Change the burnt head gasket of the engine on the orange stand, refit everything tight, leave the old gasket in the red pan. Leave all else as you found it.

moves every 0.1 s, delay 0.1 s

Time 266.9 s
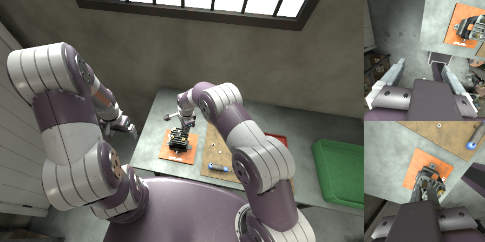C558 R507692358500600500559500420017e526584314 L440664336500600500598500479094e452548299

R501499498500442501500
R501499498500442500500
R500499499500442499500
R500499499500441500500
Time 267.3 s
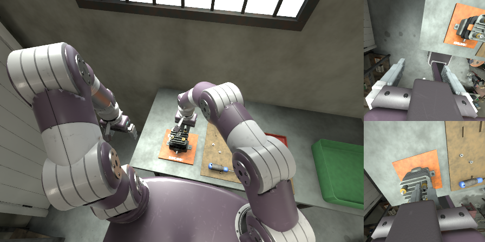C558 R507692358500600500600500493017e526584314 L440664336500600500598500479094e452548299

R501499499500441500500
R501499499500442500500
R501499499500442500500
R501499498500442500500
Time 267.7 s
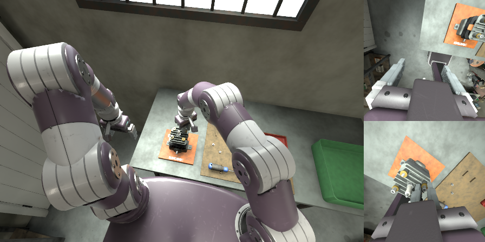C558 R507692358500600499569500572017e526584314 L440664336500600500598500479094e452548299

R501499498501442500500
R500499499501442500500
R500499499500442500500
R501499499500442500500
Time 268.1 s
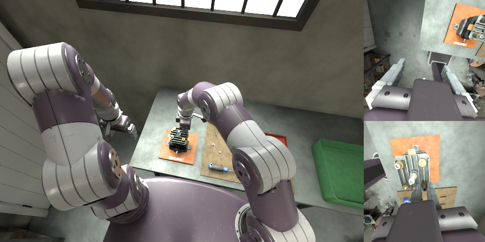C558 R506692358500600500489500599017e526584314 L440664336500600500598500479094e452548299

R501500499500441500500
R501500499500442500500
R500499499500446500500
R501499499501466500500
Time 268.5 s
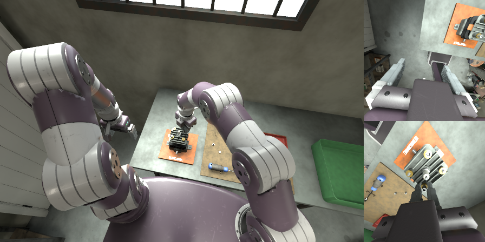C558 R507692358500600500417500556017e526584314 L440664336500600500598500479094e452548299

R501499498
R501499498500498500500
hold
hold
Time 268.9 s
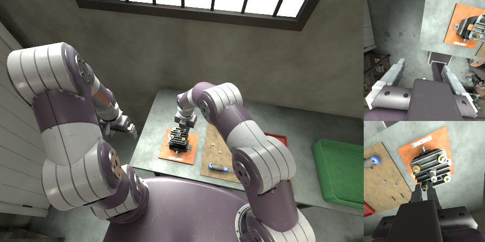C558 R507692358500600500407500537017e526584314 L440664336500600500598500479094e452548299

R501499499500525500483
R501499499500549500500
R500499499500558500500
R500499499501558500500
